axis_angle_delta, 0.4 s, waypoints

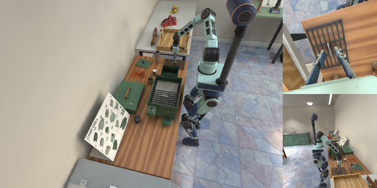R 325 -377 61, -2 1 -100, 0 100 1, 38. Base. Camera 216 1275 1304, 20 -65 -74, -97 -25 -5

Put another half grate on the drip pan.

position: 0.0 0.0 -2.4; rotation: -0.94 -0.34 -0.04 0.2
base: 0.0 0.0 0.0
